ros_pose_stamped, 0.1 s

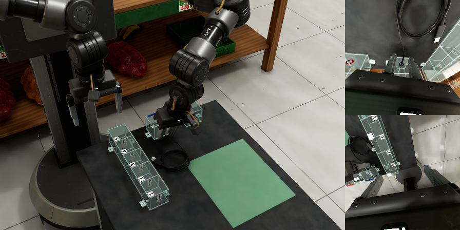R 457 3 187, 0 0 -100, 0 -100 0, 110. L 466 202 33, -26 -18 -95, 5 -98 18, 31. Camera 1244 -158 909, -66 32 -68, 43 90 1
right_pose: {position: {x: 0.4571, y: 0.0031, z: 0.1873}, orientation: {x: 1.000, y: 0.000, z: 0.000, w: 0.000}}
right_gripper: {position: 0.1100}
left_pose: {position: {x: 0.4660, y: 0.2017, z: 0.0334}, orientation: {x: 0.987, y: 0.015, z: -0.134, w: 0.092}}
left_gripper: {position: 0.0307}

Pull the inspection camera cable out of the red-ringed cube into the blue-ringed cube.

right_pose: {position: {x: 0.4570, y: 0.0029, z: 0.1874}, orientation: {x: 1.000, y: 0.000, z: 0.000, w: 0.000}}
left_pose: {position: {x: 0.4714, y: 0.2045, z: 0.0503}, orientation: {x: 0.987, y: 0.015, z: -0.134, w: 0.091}}
